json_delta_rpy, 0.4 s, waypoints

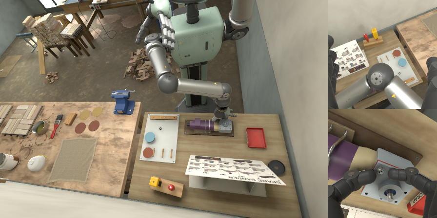R 454 101 73, 4 3 -100, -34 94 2, 14, tips 0 -17 129, 23 95 135, 0 15 131, -23 93 137. L 388 -186 707, 69 -39 -61, -58 -80 -15, 126, tips 0 76 145, 23 -74 147, 0 -74 147, -23 -74 147. Base. Camera 901 -93 1087, -50 -15 -85, 5 98 -21

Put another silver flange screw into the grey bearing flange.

{"right": {"position": {"x": -2.4, "y": -9.6, "z": 15.5}, "rotation": {"roll": 0.0, "pitch": 0.1, "yaw": -1.0}, "thumb": {"thumb_x": 0.0, "thumb_y": 0.2, "thumb_z": 0.1}, "index": {"index_x": 0.0, "index_y": 3.8, "index_z": -3.4}, "middle": {"middle_x": 0.0, "middle_y": -0.3, "middle_z": 0.0}, "ring": {"ring_x": 0.0, "ring_y": 10.0, "ring_z": -8.0}}, "base": {"forward": 0.0, "left": -0.1, "turn_left": 0.0}}
